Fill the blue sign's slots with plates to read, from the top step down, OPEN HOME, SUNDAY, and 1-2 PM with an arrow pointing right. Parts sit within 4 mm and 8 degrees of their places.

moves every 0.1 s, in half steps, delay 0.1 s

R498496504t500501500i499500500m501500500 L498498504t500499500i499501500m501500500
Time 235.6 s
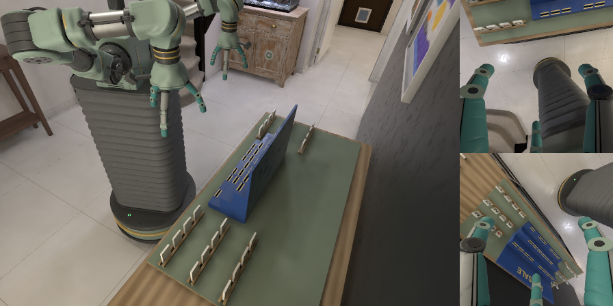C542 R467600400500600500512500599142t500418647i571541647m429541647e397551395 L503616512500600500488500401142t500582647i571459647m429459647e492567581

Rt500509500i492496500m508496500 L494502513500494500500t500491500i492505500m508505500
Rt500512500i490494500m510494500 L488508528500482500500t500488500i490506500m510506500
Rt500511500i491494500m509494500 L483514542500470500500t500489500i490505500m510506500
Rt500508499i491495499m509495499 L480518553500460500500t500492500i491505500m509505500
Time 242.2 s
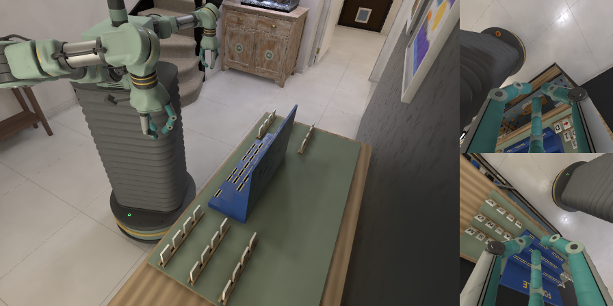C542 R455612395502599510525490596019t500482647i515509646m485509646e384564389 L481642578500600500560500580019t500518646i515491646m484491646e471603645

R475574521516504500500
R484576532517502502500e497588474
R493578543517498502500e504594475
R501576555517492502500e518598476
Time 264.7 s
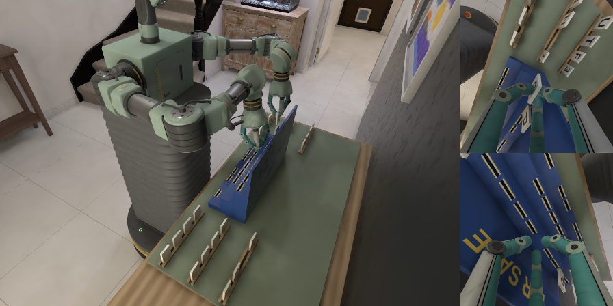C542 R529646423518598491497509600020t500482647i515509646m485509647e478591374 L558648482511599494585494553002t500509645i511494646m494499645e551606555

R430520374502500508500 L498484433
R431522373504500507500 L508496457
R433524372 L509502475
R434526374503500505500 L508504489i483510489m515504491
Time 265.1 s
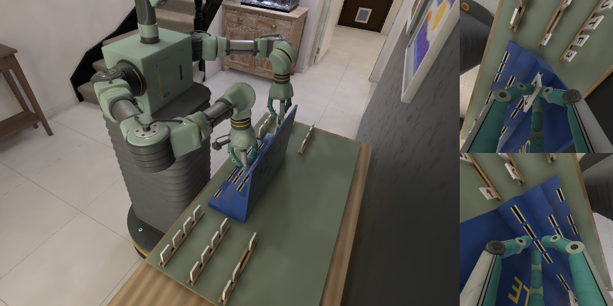C542 R518650402514599493497507600020t500482647i515509646m485509647e461594360 L557646471512599494585493553002t500509645i511494646m494499645e554604543

R436530373503500505500 L504502495
R437532375502502508500
R438534372
R439536374501500506500
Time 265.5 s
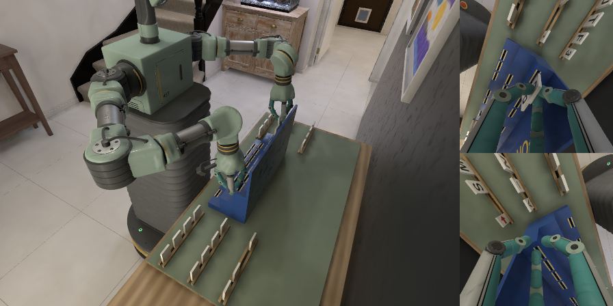C542 R507655382510599495497506600020t500482647i515509646m485509647e442597350 L558646470512599494585493553002t500509645i511494646m494499645e554604542

R439540376503500505500
R439544376503500505500
R440546378
R440546378502500504500
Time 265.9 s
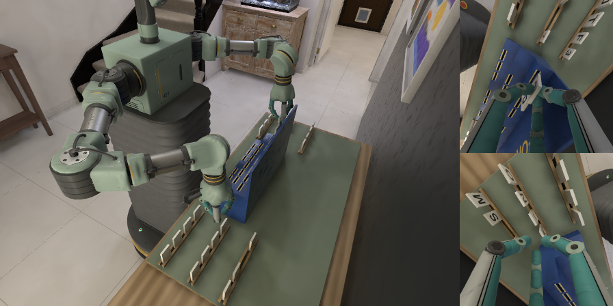C542 R498662361507600497497504600020t500482647i515509646m485509647e427600346 L558646470512599494585493553002t500509645i511494646m494499645e554604542

R442548381
R447550390500500504500
R453550405 Lm514503492
R463544424499500503500
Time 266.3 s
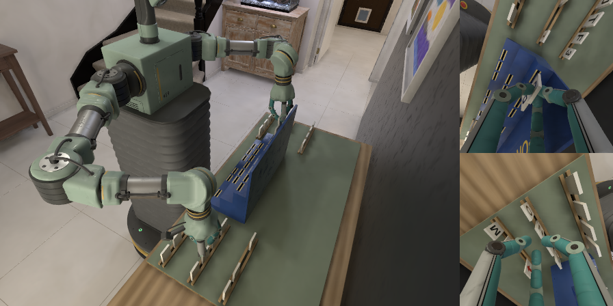C542 R489671342505600498497502600020t500482647i515509646m485509647e416604345 L558646470512599494585493553002t500509645i511494646m494499645e554604542

R473536446
R483526468
R489518483 L499498503
R494512494
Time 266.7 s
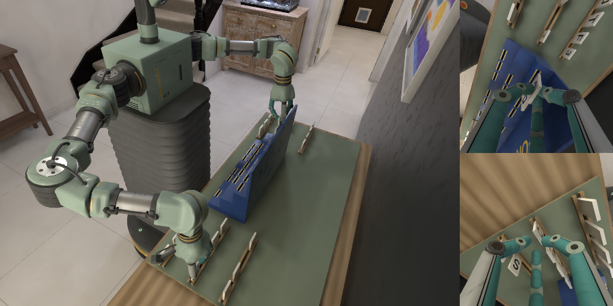C542 R485677333504600498497502600020t500482647i515509646m485509647e413606345 L558646470512599494585493553002t500509645i511494646m494499645e554604542

hold
hold
hold
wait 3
R500496504
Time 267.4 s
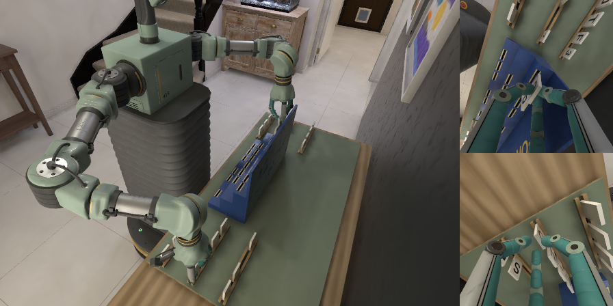C542 R484679332505600498497503600020t500482647i515509646m485509647e413607345 L558647469512599494585493553002t500509645i511494646m494499645e554604542

R501496506 L500498504
hold
hold
hold
L497498504
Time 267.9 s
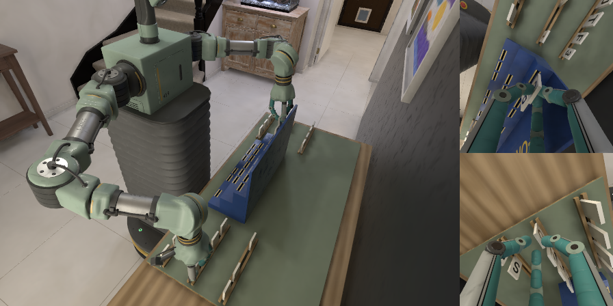C542 R485678333505600498497503600020t500482647i515509646m485509647e413607345 L558647470512599494585493553002t500509645i511494646m494499645e554604542

hold
R499498503
R500502504 L497502504502500499500i482510488m514502492
R500506504500502500500 L497506504505500497500
R500508504 L495510503
R500510504 L496512502
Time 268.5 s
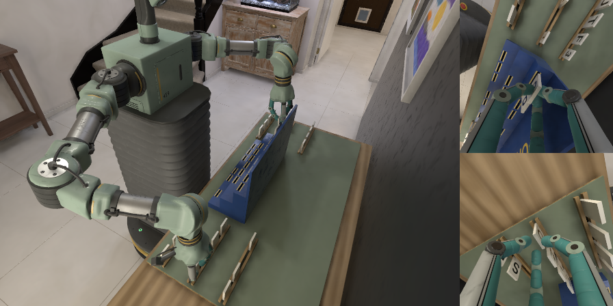C542 R485679333504600498497502600020t500482647i515509646m485509647e413607345 L558647470513599495585492553002t500509645i511494646m494498645e554604542

R500512504 L499512503501500497500
R500512504 L501512502498500496500
R499512503 L501510502496500493500
R499512503 L503508501495500491500
